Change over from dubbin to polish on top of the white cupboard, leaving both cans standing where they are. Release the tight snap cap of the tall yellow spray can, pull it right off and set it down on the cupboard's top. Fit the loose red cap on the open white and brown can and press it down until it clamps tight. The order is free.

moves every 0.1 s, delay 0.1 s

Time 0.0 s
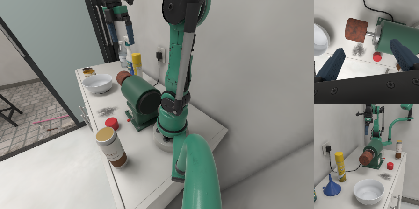C541 R466525366506599511586500450076

hold
R500501503501504501500
R499503507502510503500
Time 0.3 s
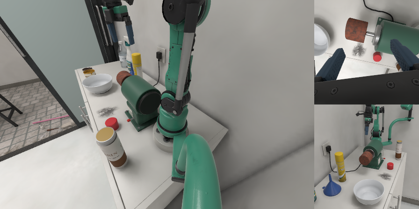C541 R466525366506599511586500450076

R498506513504518507500
R497509518506526510500
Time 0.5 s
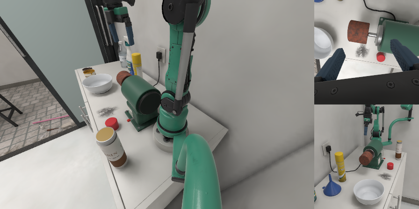C541 R466526368504599513581504442076

R498510522506531511500
R498510523506532512500
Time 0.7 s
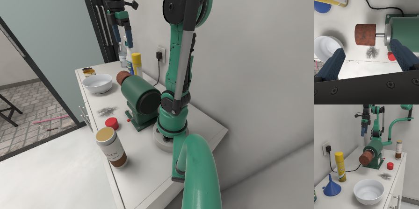C541 R465528372499599517567513427076

R499510524505533514500
R499510524505532514500
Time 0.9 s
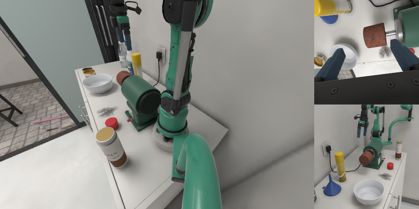C541 R465530377495598521547521414076

R500510524505532515500
R501510524504532515500
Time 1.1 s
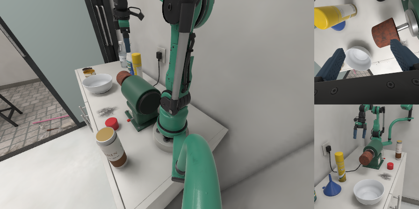C541 R464532381491596525529526408076

R502510525503532516500
R502510524503531516500
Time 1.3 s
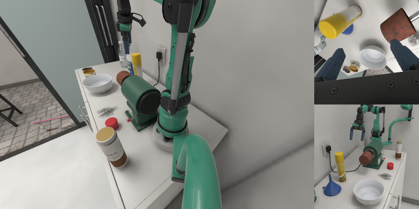C541 R465535387486594531498531405076

R503510525503532517500
R504510524502531517500
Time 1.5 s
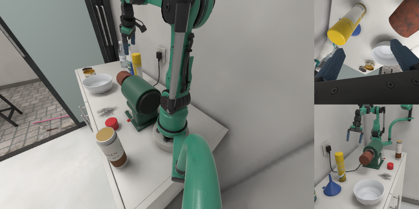C541 R465537392483591537472531409076

R505510525502531519500
R506510525502530519500
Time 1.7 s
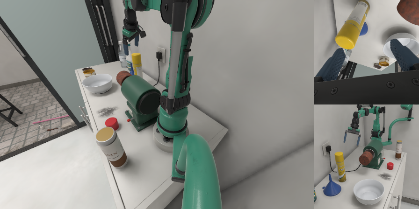C541 R466538396481589541454529416076

R506509525502529520500
R507509524502528520500
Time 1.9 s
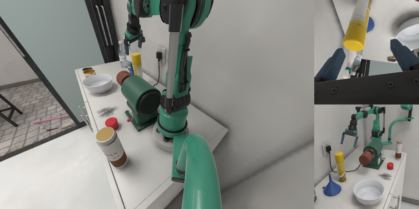C541 R467541403478585548429520432076

R506508521501524518500
R505506516500518513500
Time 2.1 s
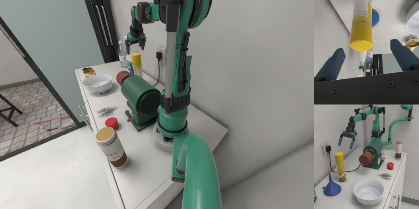C541 R469543408476581553415509448076

R503503509500511508500
R502501504
